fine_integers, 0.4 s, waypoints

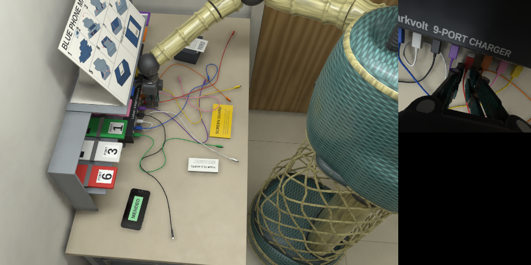R 793 192 41, 3 2 -100, 51 -86 0, 15. Base. Camera 58 899 1396, 30 -43 -85, -82 -57 0
79260,19180,4149,-30224,-8222,-446,1481,0,0,0

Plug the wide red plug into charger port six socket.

79890,19573,4213,-30221,-8223,-448,797,-1,0,0
